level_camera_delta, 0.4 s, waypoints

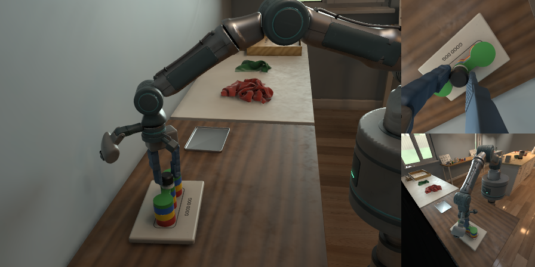R -149 597 903, 1 100 -1, -88 0 -47, 36. Base. Camera 725, -3 45 89, 100 6 0

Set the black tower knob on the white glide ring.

R500502517501604500488 B500500500
